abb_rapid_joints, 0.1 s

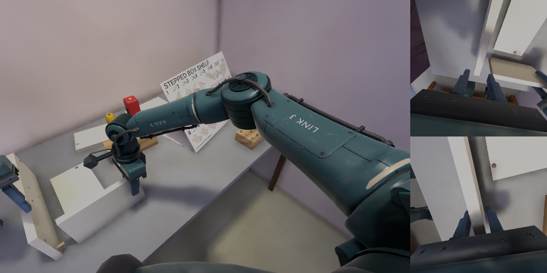R joints 87 1 -113 64 -74 62 -54, 495 52 78, -7 16 -98, 93 37 0, 34. L joints 109 52 -123 95 -68 78 57, 442 282 179, -20 -9 -97, 37 -93 1, 40. Torso joints 403. Base. Head -22 42. Camera 107 -31 578, 69 -28 -67, -37 -93 0
T_ROB_R: MoveAbsJ [86.5,1.4,-112.5,63.9,-74.2,62.1,-53.8], vmax, fine, tool0;
T_ROB_R: g_MoveTo 33.7;
T_ROB_L: MoveAbsJ [108.5,51.9,-122.6,94.9,-68.0,77.8,56.8], vmax, fine, tool0;
T_ROB_L: g_MoveTo 39.9;
Set_torso [403.1];
Set_base [0.0,0.0,0.0];
Set_head [-21.9,42.0];

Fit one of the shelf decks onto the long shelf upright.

T_ROB_R: MoveAbsJ [81.6,7.8,-107.1,63.3,-69.4,59.2,-64.0], vmax, fine, tool0;
Set_base [-0.1,0.1,0.0];
